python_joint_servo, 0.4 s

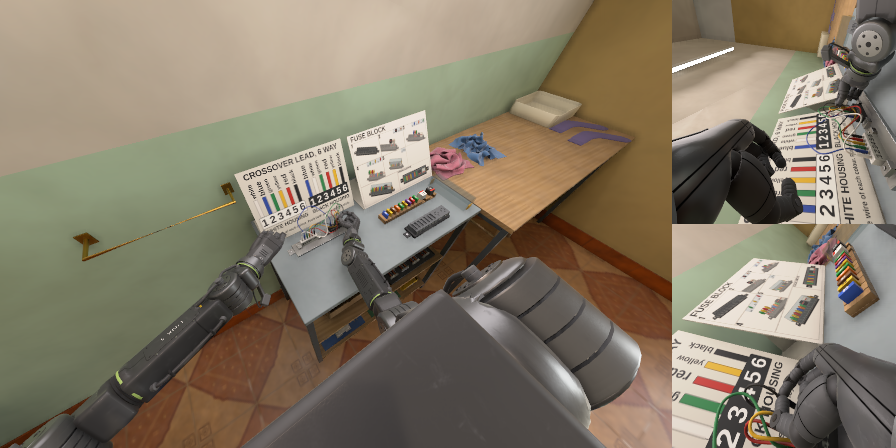R joints 9 4 14 60 43 22 65, 585 -386 72, 99 11 9, 13 -96 -23, 0, tips 14 33 90, 16 45 92, 6 38 53, -8 35 47, -18 36 42. L joints 41 21 -76 95 -17 -21 27, 525 -106 173, 72 -29 -63, -9 86 -50, 6, tips 15 -26 90, 15 -53 92, 5 -37 62, -8 -34 56, -18 -33 49. Torso joints 834. Base. Head -34 50. Camera 117 -44 700, 53 -36 -77, -56 -83 0
right.servo_j([0.150, 0.069, 0.248, 1.054, 0.754, 0.378, 1.140])
right.gripper.move(0.000)
right.move_thumb(0.014, 0.033, 0.090)
right.move_index(0.016, 0.045, 0.092)
right.move_middle(0.006, 0.038, 0.053)
right.move_ring(-0.008, 0.035, 0.047)
right.move_little(-0.018, 0.036, 0.042)
left.servo_j([0.723, 0.375, -1.322, 1.660, -0.300, -0.363, 0.474])
left.gripper.move(0.006)
left.move_thumb(0.015, -0.026, 0.090)
left.move_index(0.015, -0.053, 0.092)
left.move_middle(0.005, -0.037, 0.062)
left.move_ring(-0.008, -0.034, 0.056)
left.move_little(-0.018, -0.033, 0.049)
torso.move(0.834)
base.move(0.000, 0.000, 0.000)
head.move(-0.594, 0.873)

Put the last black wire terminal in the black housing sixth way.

right.servo_j([0.161, 0.085, 0.221, 1.005, 0.749, 0.413, 1.172])
right.move_thumb(0.019, 0.054, 0.074)
right.move_index(0.021, 0.024, 0.074)
right.move_middle(0.006, 0.037, 0.053)
right.move_little(-0.018, 0.035, 0.043)
left.gripper.move(0.007)
left.move_thumb(0.015, -0.026, 0.091)
left.move_little(-0.018, -0.034, 0.049)
head.move(-0.592, 0.873)
